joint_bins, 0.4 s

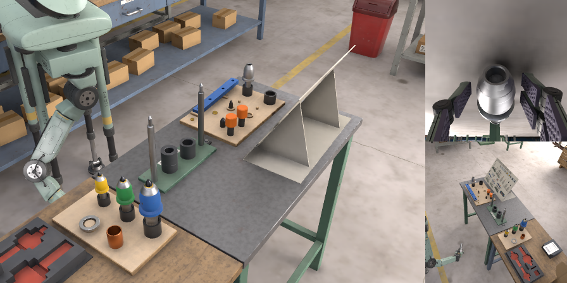R joints 86 48 -136 82 -83 34 91, 539 29 30, 14 63 -76, -98 22 0, 67. Torso joints 302. Base. Camera 1809 -533 1633, -64 49 -59, 60 80 2

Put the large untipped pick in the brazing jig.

128 128 128 128 128 128 128 21 128 128 128 128
